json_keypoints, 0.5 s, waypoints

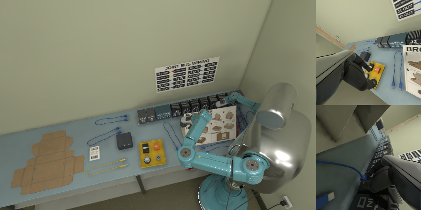R 389 -461 49, 27 -21 -94, 70 71 4, 2, tips 18 35 124, 16 58 125, 6 45 63. L 453 39 336, 0 0 -100, -98 -22 0, 17, tips 15 -25 124, 15 -69 125, 7 -43 74. Base. Camera 156 728 1492, 38 -50 -78, -83 -55 -5
{"right": {"points": [356.2, -436.4, 161.4, 380.9, -469.1, 48.1, 396.3, -453.5, 49.1], "thumb": [17.8, 34.7, 123.9], "index": [16.2, 58.3, 125.2], "middle": [6.5, 45.0, 62.7]}, "left": {"points": [452.9, 39.5, 456.5, 435.2, 35.2, 336.4, 471.0, 43.1, 336.5], "thumb": [14.7, -24.6, 124.0], "index": [14.8, -68.9, 125.4], "middle": [6.5, -43.5, 74.0]}, "base": [0.0, 0.0, 0.000]}

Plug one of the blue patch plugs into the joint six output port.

{"right": {"points": [362.2, -449.0, 162.6, 388.7, -482.8, 50.2, 402.9, -468.7, 51.0], "thumb": [21.5, 73.9, 101.8], "index": [24.4, 19.7, 100.5], "middle": [6.4, 44.5, 63.1]}, "left": {"points": [455.2, 38.8, 457.0, 436.6, 34.4, 337.1, 472.0, 42.2, 336.8], "thumb": [14.7, -24.3, 124.2], "index": [14.7, -68.5, 125.4], "middle": [6.5, -43.7, 74.1]}, "base": [0.2, -0.1, 0.000]}
